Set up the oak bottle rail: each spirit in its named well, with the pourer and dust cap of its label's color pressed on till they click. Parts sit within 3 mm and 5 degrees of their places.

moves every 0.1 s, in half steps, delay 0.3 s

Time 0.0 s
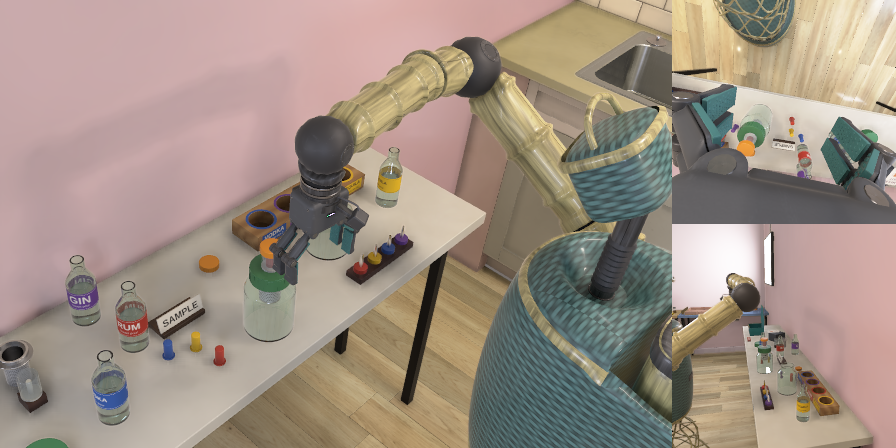C540 R509717487500600501427501432112e579672583

hold
R500498500
R500492500e500492500
R500482500e500482500
R501474498e500474500
R501468498e500468500
R500462500e500462500
R500454500e501456498
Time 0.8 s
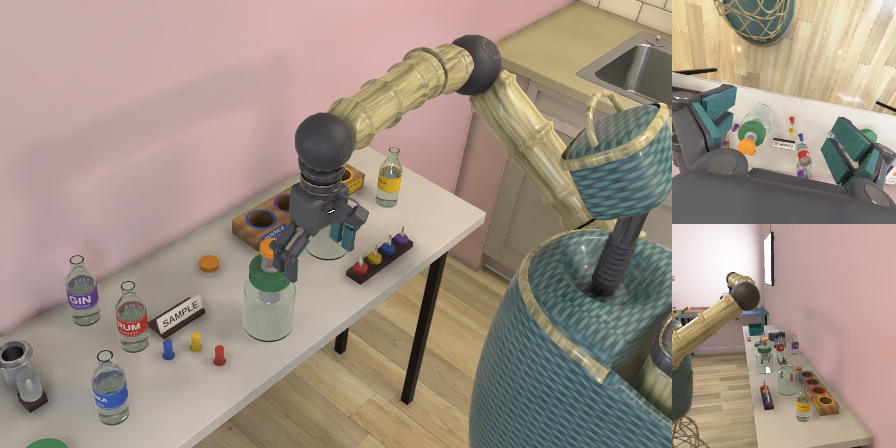C540 R509715487500600501427501432112e579671583

R500450500e501456498
R501452498e501458498
R500460500e500460500
R500460500e500460500
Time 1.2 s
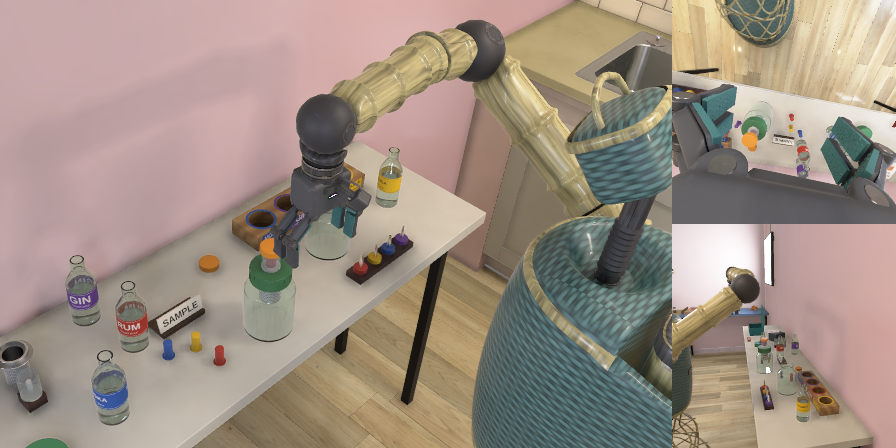C540 R509707487500600501427501432112e579662583

R500460500e500460500
R500462500e500460500
R500460500e500460500
R500462500e500462500
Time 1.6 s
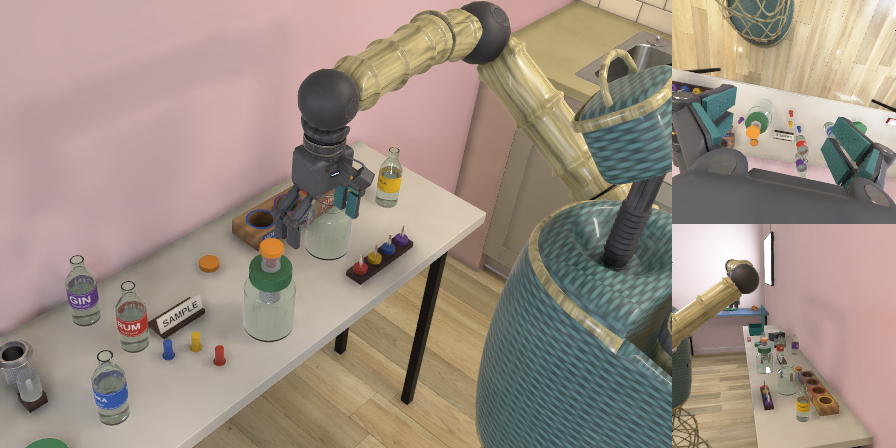C540 R509697487500600501427501432112e579653583

R500462500e500462500
R501462498e500462500
R501462498e500462500
R500462500e500462500
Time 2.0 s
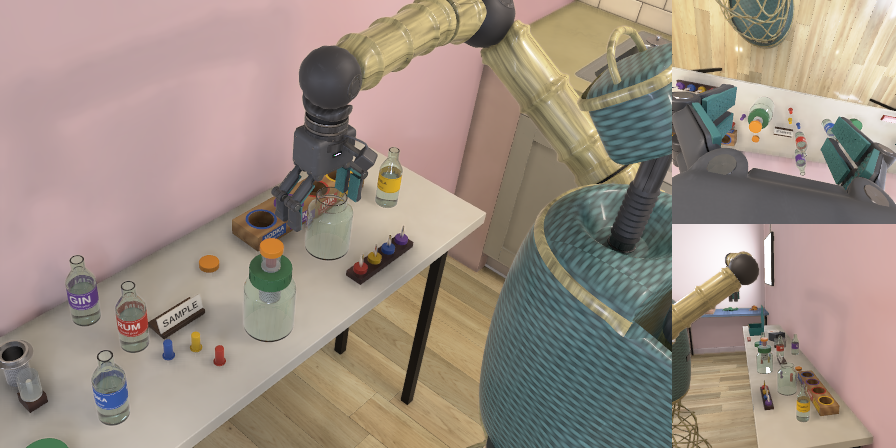C540 R509688487500600501427501432112e579645583

R500462500e500462500
R500462500e500462500
R500462500e498462499
R498462499e497462500
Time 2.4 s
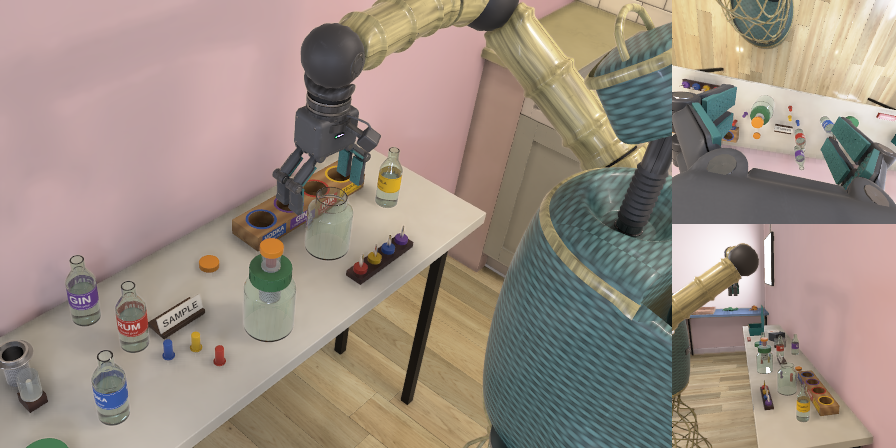C540 R509680487500600501427501432112e579636583

R498460499e500460500
R500462500e500460500
R503460500e500460500
R501458498e500458500
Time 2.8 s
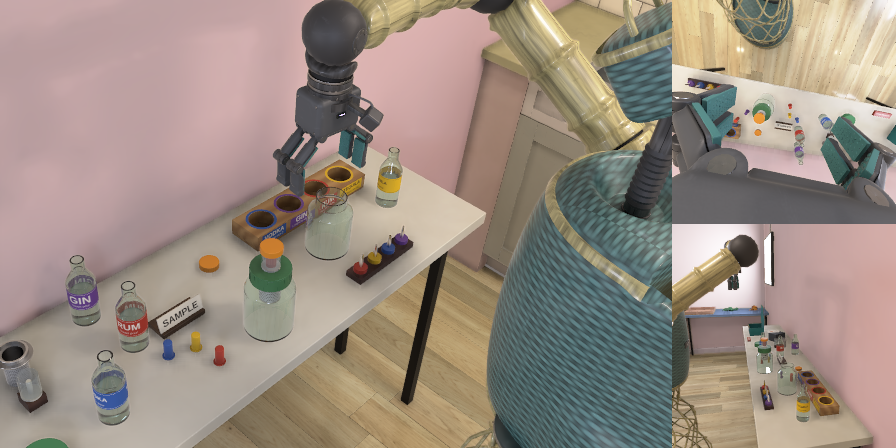C540 R509672487500600501427501432112e579628583

R500458500e500458500
R500458500e500458500
R500460500e500460500
R500460500e500460500
